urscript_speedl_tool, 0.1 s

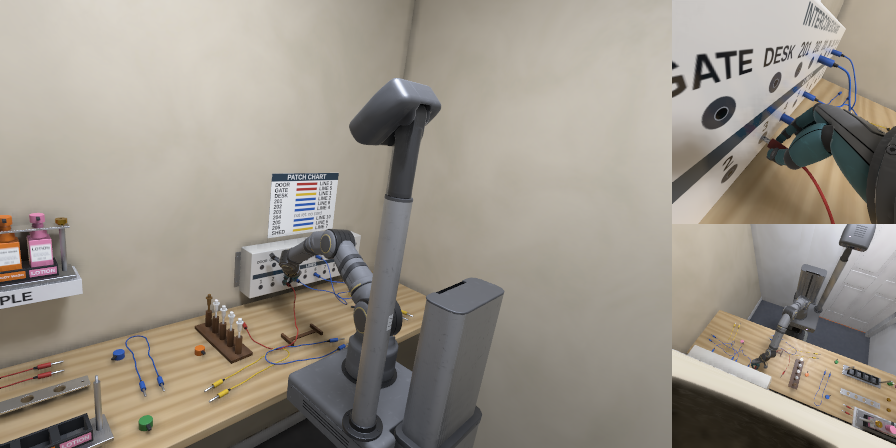R -124 671 1458, -37 88 31, 64 0 77, 5, tips 14 27 105, 14 52 106, 6 38 53. Base. Camera 777, 3 26 96, 99 -11 0

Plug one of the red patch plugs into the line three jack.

speedl(in_tool([0.000, 0.000, 0.000, 0.00, 0.00, 0.00]), a=5)
rq_move(221)
set_thumb([0.000, -0.024, 0.000])
set_index([0.001, 0.032, 0.001])
set_middle([0.000, -0.001, 0.015])
set_base([0.000, 0.000, 0.00])
